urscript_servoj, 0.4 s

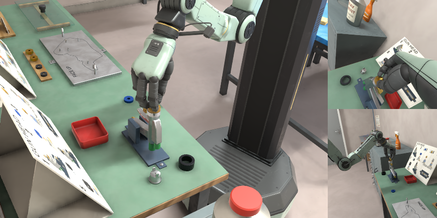R joints 3 22 102 7 -88 -11, 690 9 187, 0 -1 -100, 99 16 0, 10, tips 20 41 148, 30 71 150, 7 70 149, -13 49 70. Torso joints 684. Base. Camera 1302 503 747, -64 -48 -60, -63 77 5
servoj([0.0560, 0.3905, 1.7773, 0.1206, -1.5366, -0.1866])
rq_move(233)
set_thumb([0.020, 0.041, 0.148])
set_index([0.030, 0.071, 0.150])
set_middle([0.007, 0.070, 0.149])
set_ring([-0.013, 0.049, 0.070])
set_torso([0.684])
set_base([0.000, 0.000, 0.0000])

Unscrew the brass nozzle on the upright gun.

servoj([0.1691, 0.5115, 1.5712, 0.5186, -1.6655, -0.8032])
rq_move(255)
set_thumb([0.021, 0.057, 0.144])
set_index([0.029, 0.062, 0.147])
set_middle([0.008, 0.065, 0.147])
set_ring([-0.014, 0.051, 0.068])
set_base([0.000, 0.000, -0.0004])
